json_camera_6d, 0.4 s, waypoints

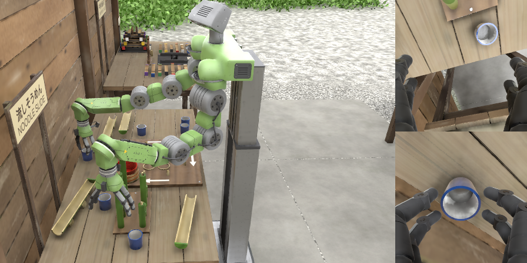R -601 96 1971, -2 88 47, 70 35 -62, 61, tips 19 -38 147, 18 38 146, -18 39 147, -18 -38 147. L -315 276 1334, -3 88 47, 97 13 -18, 126, tips 18 74 147, 18 -74 147, -18 -74 147, -18 74 147. Base. Camera 1086, 3 -88 -47
{"right": {"position": [-0.601, 0.096, 1.971], "rotation": [0.713, -0.313, 0.627, 0.701, 0.349, -0.622], "gripper": 0.061, "thumb": [0.019, -0.038, 0.147], "index": [0.018, 0.038, 0.146], "middle": [-0.018, 0.039, 0.147], "ring": [-0.018, -0.038, 0.147]}, "left": {"position": [-0.315, 0.276, 1.334], "rotation": [0.222, -0.450, 0.865, 0.975, 0.130, -0.183], "gripper": 0.126, "thumb": [0.018, 0.074, 0.147], "index": [0.018, -0.074, 0.147], "middle": [-0.018, -0.074, 0.147], "ring": [-0.018, 0.074, 0.147]}, "base": [0.000, 0.000, 0.000]}

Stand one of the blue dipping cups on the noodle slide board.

{"right": {"position": [-0.602, 0.101, 1.975], "rotation": [0.718, -0.309, 0.624, 0.695, 0.354, -0.625], "gripper": 0.046, "thumb": [0.019, -0.030, 0.147], "index": [0.018, 0.031, 0.147], "middle": [-0.018, 0.031, 0.147], "ring": [-0.018, -0.031, 0.147]}, "left": {"position": [-0.314, 0.276, 1.334], "rotation": [0.213, -0.455, 0.865, 0.977, 0.124, -0.175], "gripper": 0.126, "thumb": [0.018, 0.074, 0.147], "index": [0.018, -0.074, 0.147], "middle": [-0.018, -0.074, 0.147], "ring": [-0.018, 0.074, 0.147]}, "base": [-0.001, -0.001, 0.000]}
